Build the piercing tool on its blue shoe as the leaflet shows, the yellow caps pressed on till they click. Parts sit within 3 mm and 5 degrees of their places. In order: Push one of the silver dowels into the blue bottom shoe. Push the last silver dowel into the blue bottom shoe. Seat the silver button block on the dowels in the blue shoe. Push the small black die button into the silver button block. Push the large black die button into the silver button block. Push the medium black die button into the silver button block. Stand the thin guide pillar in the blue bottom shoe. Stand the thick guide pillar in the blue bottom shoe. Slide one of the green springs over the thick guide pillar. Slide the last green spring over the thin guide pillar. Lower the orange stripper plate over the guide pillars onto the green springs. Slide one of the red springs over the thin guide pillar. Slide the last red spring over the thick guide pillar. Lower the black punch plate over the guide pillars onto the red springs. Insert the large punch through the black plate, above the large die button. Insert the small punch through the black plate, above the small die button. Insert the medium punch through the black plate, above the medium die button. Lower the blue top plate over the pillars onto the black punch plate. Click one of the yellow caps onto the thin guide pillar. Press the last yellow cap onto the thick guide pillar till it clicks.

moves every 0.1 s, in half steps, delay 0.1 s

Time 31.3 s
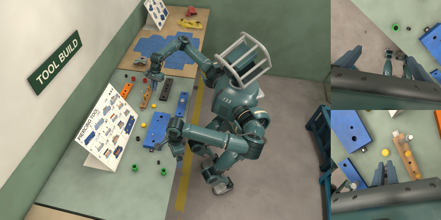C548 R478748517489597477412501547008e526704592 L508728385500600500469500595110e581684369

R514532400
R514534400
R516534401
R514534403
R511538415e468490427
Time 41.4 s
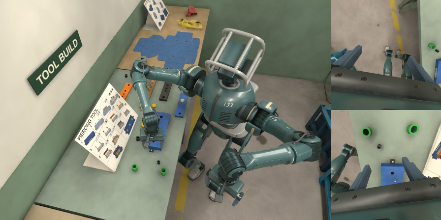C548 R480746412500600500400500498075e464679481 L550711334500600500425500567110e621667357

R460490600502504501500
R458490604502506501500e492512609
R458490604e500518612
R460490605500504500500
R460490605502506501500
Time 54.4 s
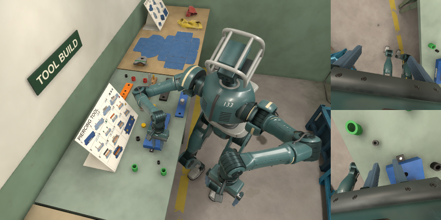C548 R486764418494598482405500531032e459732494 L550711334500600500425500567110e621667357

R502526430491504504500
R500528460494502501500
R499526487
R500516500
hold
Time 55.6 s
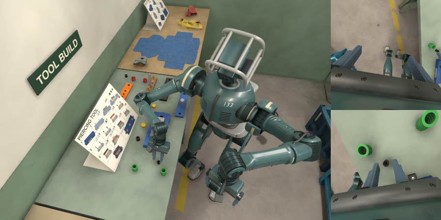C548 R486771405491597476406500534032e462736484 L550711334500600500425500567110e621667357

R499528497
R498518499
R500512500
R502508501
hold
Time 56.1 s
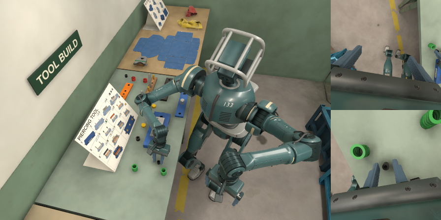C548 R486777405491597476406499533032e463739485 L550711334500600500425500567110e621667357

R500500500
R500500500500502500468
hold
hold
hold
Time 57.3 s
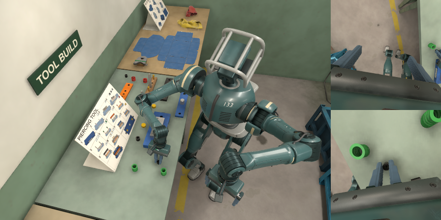C548 R486777405491597476406499534015e463739485 L550711334500600500425500567110e621667357

R524448499
R540438497500502500500
R550434496e502470456
R551436494500502500500e497450456
R544448497500502500500e496444465
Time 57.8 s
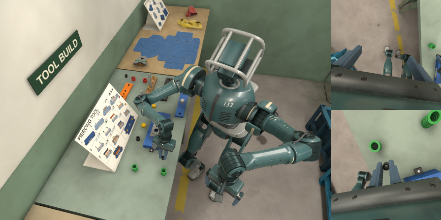C548 R494763404490597476406499535015e463733477 L550711334500600500425500567110e621667357

R532464499e495452478
R518480497e497466486
R508490498e499486494
hold
hold
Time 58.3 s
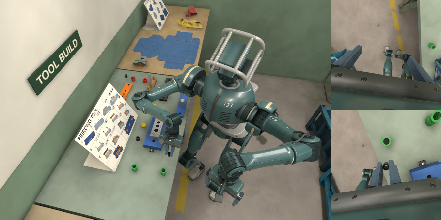C548 R501754403490597476407499536015e462723471 L550711334500600500425500567110e621667357

hold
B500500499
R500500500500502500500 B498498490
B495494473
B492491456
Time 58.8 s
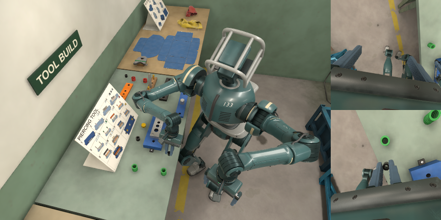C548 R500754405490597477408499539015e462723473 L548711335500600501427499568110e620667357

B490488444
R499500502 B489487440
B490489444
B492491454
B495494470
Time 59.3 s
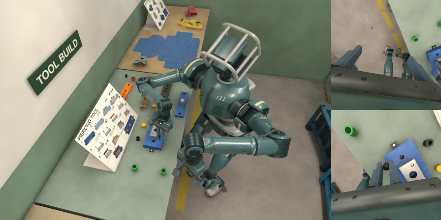C548 R488754433485597479418500557015e465723505 L520711354500600500442500582110e596667360

B498497487
B498497488
B497494473
B495489455
B493486444
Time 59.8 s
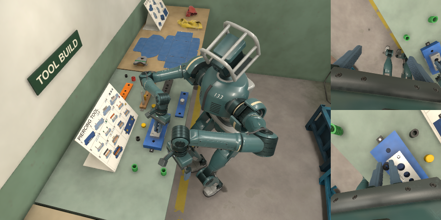C548 R484754445483597481423499564015e468723519 L509711363500600501450499587110e586667363

B493485441
B493486445
B495489456
B497493472
hold
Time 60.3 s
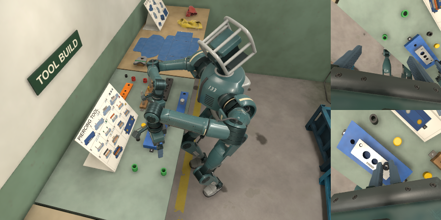C548 R478754473480597484437500578015e477723550 L486711389500600500468500595110e561667373

hold
R507508493 B500500500
R514518490
R522532483500502500500
R529540476
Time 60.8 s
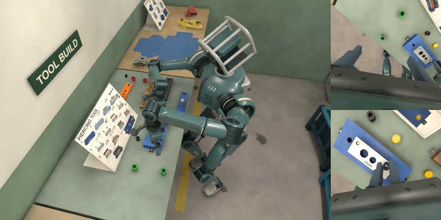C548 R480757473479597484438500579015e478724552 L485711390500600500469500595110e559667375

R526534478
R517524487
R509512494
hold
hold
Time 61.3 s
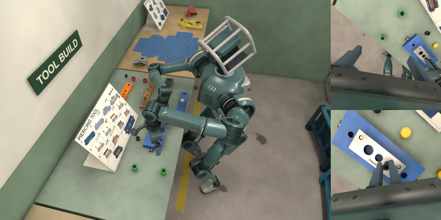C548 R485763469479597485439499579015e479728547 L485711390500600500469500595110e559667375

hold
R499504502500502500500
R498508503
R499512502
R499512502501500498500
R500512500
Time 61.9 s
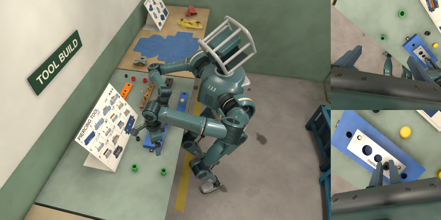C548 R485765469479597485440500580015e479729548 L485711390500600500469500595110e559667375

R500512500
R499518502
R499518502
R499518502503500499500
hold
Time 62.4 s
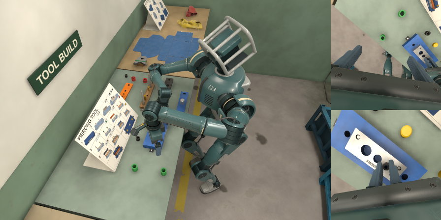C548 R485767469480597485440500580015e480730548 L486711390500600500469500595110e559667375

hold
R500506500501500498510
R501498498500498500509
R502484497501498498500
R504476498504500493500
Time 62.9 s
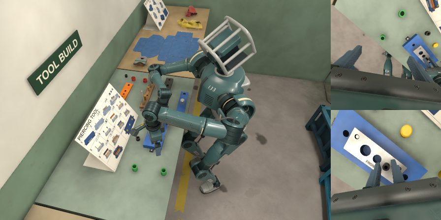C548 R485767469480597486439499579024e479730548 L485711390500600500469500595110e559667375

R504486500513500483500e494480480
R505496503522498473500e491464477
R504500505521498475500
R502500504513500483476e496480483
R502500501
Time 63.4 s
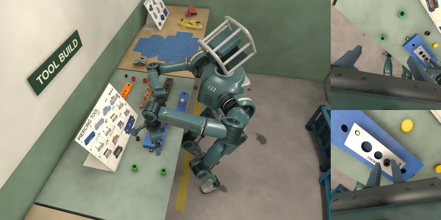C548 R486764470496600498438499579024e478724543 L485711390500600500469500595110e559667375

hold
R500500500500500500500
hold
hold
hold
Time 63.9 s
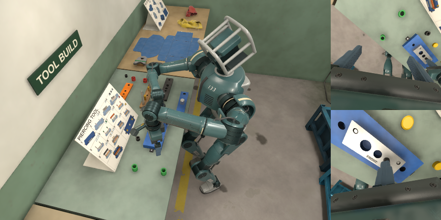C548 R486764470500600501438500579000e477722542 L485711390500600500469500595110e559667375

R500506500
R500512500
R500516500
R499518502
R499526502503500499500
R499534502
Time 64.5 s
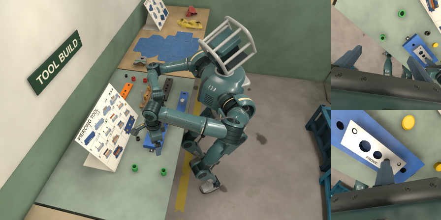C548 R486766470500600500438500579000e478723542 L486710390500600500469500595110e559667375

R498540503
R498542503502502497500
R498540503
R500536504
R500538504
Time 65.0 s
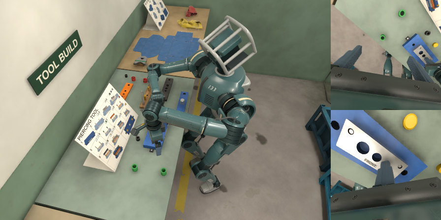C548 R486769470500600501439499579000e478725542 L486710390500600500469500595110e559667375

R500538504504500498500
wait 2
R500506500503500499500
R498478496500498500540
R478464479495500504500
R454466464492502509500
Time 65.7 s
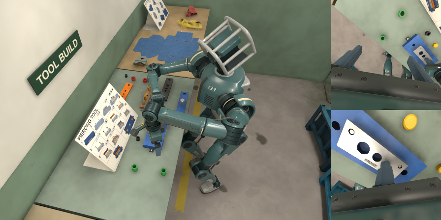C548 R486768469500600501438499579000e478724542 L485711390500600500469500595110e559667375

R432486450491502514500
R417498437488502516500
R411504434488504516500
R412504437488504516500
R422514443489504517500
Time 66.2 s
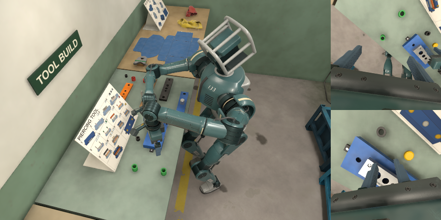C548 R467764456489599492440500580040e478720533 L485711390500600500469500595110e559667375

R436526455491502514500
R462530474493500507500
R485528490
R499518497499500502500
R501506498
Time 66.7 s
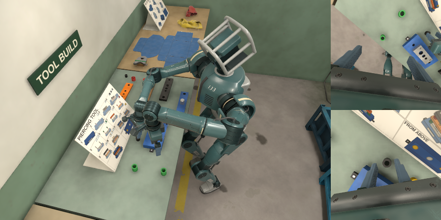C548 R453770446480597486442500581040e479722526 L485711390500600500469500595110e559667375

hold
hold
R499510502
R499520502499502502500
R499530502
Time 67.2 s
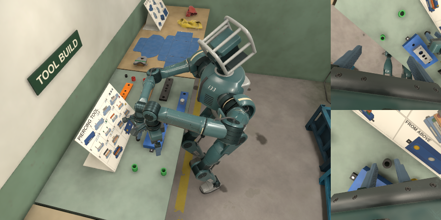C548 R453771446479597486442499581040e479722526 L485711390500600500469500595110e559667375

R499532502
R499526502
R500516500
R500506500
hold
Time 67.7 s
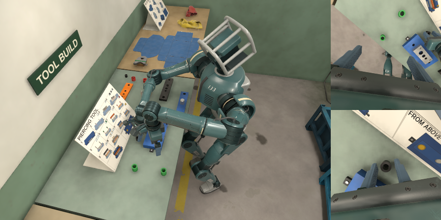C548 R453778446478597486442499582040e480726527 L485711390500600500469500595110e559667375

R500500500500500500460
hold
hold
hold
hold
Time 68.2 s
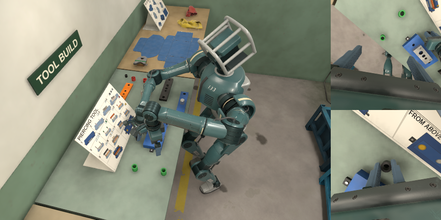C548 R453778446478597486442499582025e480726527 L485711390500600500469500595110e559667375

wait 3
R500488500
R502474501
R508454503
R518442505
R545446515500498500500
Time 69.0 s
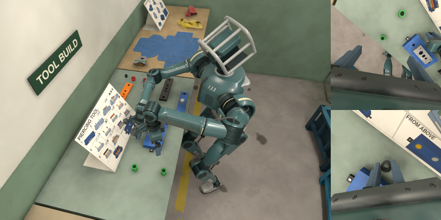C548 R454773446478597486442499582024e479723527 L485711390500600500469500595110e559667375

R573458523
R585464526500496500500
R587468527
R578486523499498497500
R562504518499498497500
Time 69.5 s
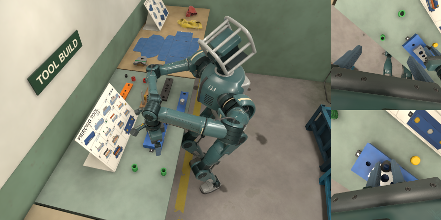C548 R472760452478596485441499580024e478719533 L485711390500600500469500595110e559667375

R537516512501498498500
R514520504
R503514499
hold
hold
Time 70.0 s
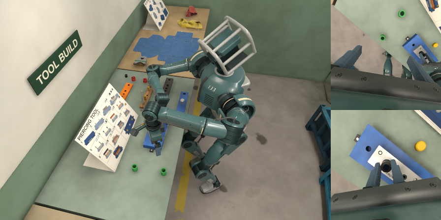C548 R481763454479597484440500580024e478722535 L485711390500600500469500595110e559667375

hold
R500506500
R500510500
R500512500
R500510500
R500512500
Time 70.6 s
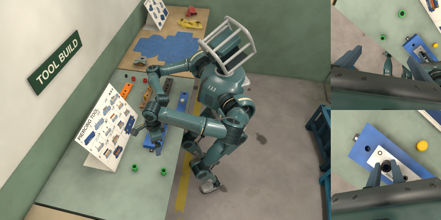C548 R481766454480597485440500580024e478723535 L485711390500600500469500595110e559667375

R500514500502500501500
R500518500
R499520502
hold
R499518502
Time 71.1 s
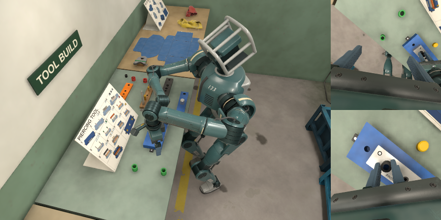C548 R481767454479596484440499580024e478723535 L486711390500600500469500595110e559667375

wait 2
R500510500501500498510
R500500500500500500509
R500490500501500498500
R502478501504500493500
R505486503515500481500
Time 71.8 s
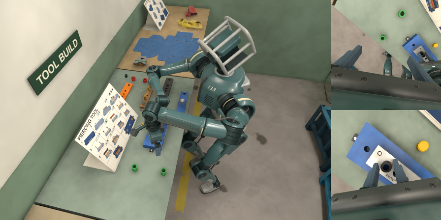C548 R481766454479597485440500580033e478723535 L485711390500600500469500595110e559667375

R504496505523500472500
R505498503522500473500
R503498502513500483480
R502500501505500492500
hold
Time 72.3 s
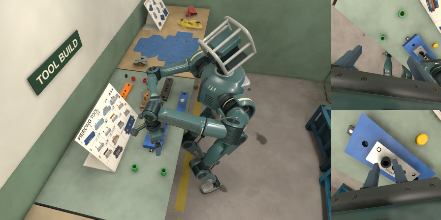C548 R482764455499600500440499580027e479721528 L485711390500600500469500595110e559667375

hold
hold
R500506500
R500512500
R499518502
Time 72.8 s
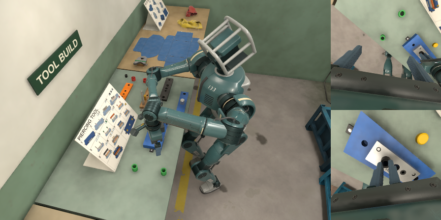C548 R482765455500600500440500580013e479721528 L485711390500600500469500595110e559667375

R499522502503500499500
R499530502
R499538502
R500544504
R500550504504500498500
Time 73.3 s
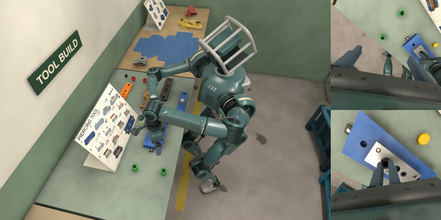C548 R482767455500600500440499580013e479722528 L486710390500600500469500595110e559667375

R500550504
R500546504
hold
R500544504
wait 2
R499508502
R498476503500502500522
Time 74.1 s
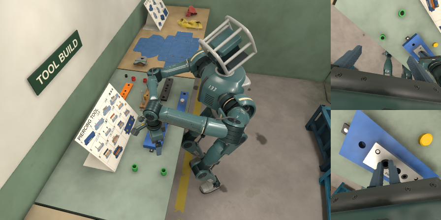C548 R482769455500600501439499579013e479724528 L486710390500600500469500595110e559667375

R490446515
R481436533498502503500e489454533
R461460558498504503500e487456561
R445492579498506503500e492478587
R438504591497506505500
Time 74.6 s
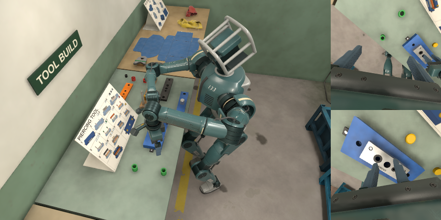C548 R478759462499600500441499581035e477716536 L486710390500600500469500595110e559667375

R437504592497504505500
R439504589498506503500
R438504591498506503500
R437504592497506505500
R438504591497506505500
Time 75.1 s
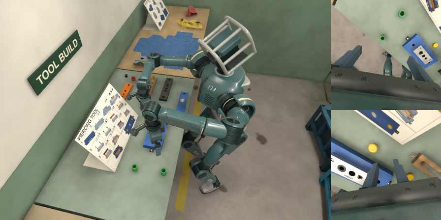C548 R461760488495600497446500584035e479715561 L485711390500600500469500595110e559667375

R439506592498506503500
R440506590500506504500
R440504595498506506500
R444504595497506505500
R448504597497506505500
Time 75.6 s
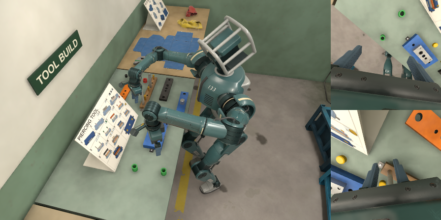C548 R445761513490599495450500587035e486715580 L485711390500600500469500595110e559667375

R452506598500506504500
R456504600500506504500
R457504601497506505500
R461506603497506505500
R463506602498506506500
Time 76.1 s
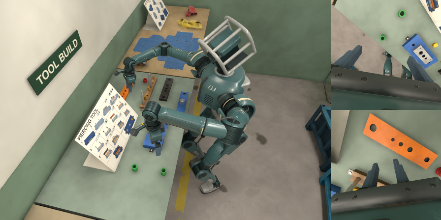C548 R432762541486599493455500590035e495715593 L485711390500600500469500595110e559667375

R468504603498506506500
R470506607500506504500
R473506606498506503500
R473506606497506505500
R473506606498506506500
